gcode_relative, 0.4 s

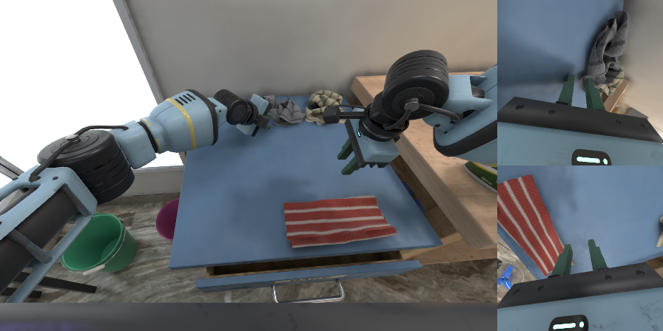R 489 -226 222, 14 2 -99, 99 0 14, 31. L 730 -72 145, 51 -57 -64, 43 -47 77, 22. Base. Head 0 52. Camera 207 0 572, 62 0 -79, 0 -100 0

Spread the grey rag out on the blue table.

T2 G91 G1 X3.7 Y-3.3 Z0.0
